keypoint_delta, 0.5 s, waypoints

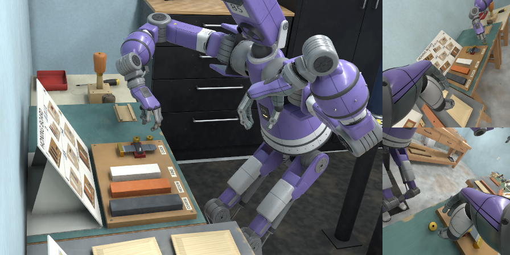R -79 765 1503, 0 100 0, 73 0 -69, 38, tips 15 20 124, 24 73 125, 6 74 125, -10 40 66. L 211 494 1024, 0 100 0, 95 0 -30, 30, tips 15 -24 124, 21 -69 126, 4 -69 125, -12 -70 122. Base. Camera 834, 4 45 89, 100 -9 0

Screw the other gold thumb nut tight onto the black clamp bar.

R504531507489499476509500530t500500500i500500500m500500500r500500500 L500500500504500498496500501t500500500i500500500m500500500r500500500 B500500500
